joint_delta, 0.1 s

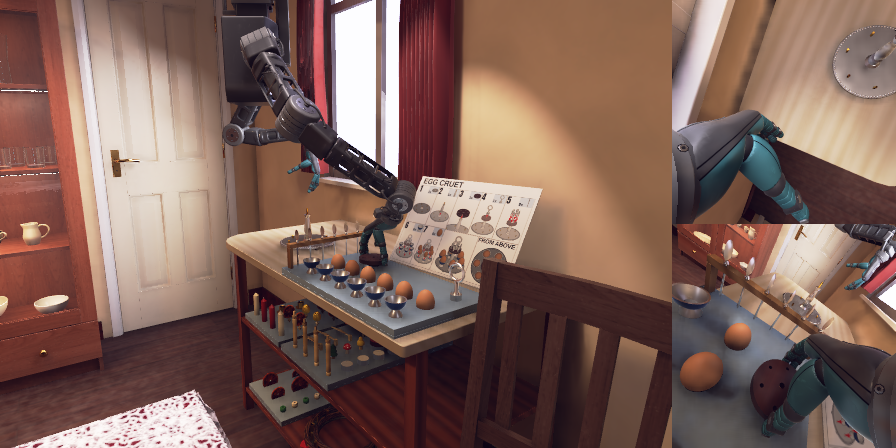R joints 22 47 -48 54 96 -78 -132, 365 -419 45, -1 -1 -100, -47 89 0, 84, tips 15 -4 125, 24 96 126, 6 95 125, -10 40 66. L joints -39 19 -7 138 9 -104 12, 143 241 203, -70 11 -71, -71 5 70, 96, tips 15 12 123, 21 -106 124, 4 -106 125, -13 -107 122. Torso joints 634. Base. Camera 163 -1738 436, 6 98 -21, 100 -7 -1

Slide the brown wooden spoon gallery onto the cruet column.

R499502501503500500501482t501525501i499488501m500487499r500500497 Lt500500500i500500500m500500500r500500500 B500500500
